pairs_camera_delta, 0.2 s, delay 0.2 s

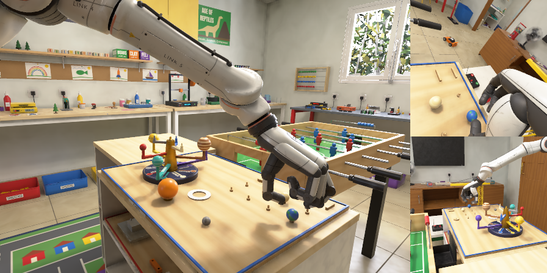R 202 162 565, -2 98 22, 95 9 -30, 21, tips 24 37 155, 24 97 156, 9 62 106, -14 57 94, -30 55 84. Base. Camera 1101, 2 -98 -21

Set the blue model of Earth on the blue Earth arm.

position x=+1 y=+0 z=+2 rotation rx=+0.0 ry=+0.0 rz=-0.1 grip=+1 middle middle_x=+0 middle_y=+0 middle_z=+0 ring ring_x=+0 ring_y=+0 ring_z=-1 little little_x=+0 little_y=+0 little_z=+0 | base forward=+0 left=+0 turn_left=+0.0
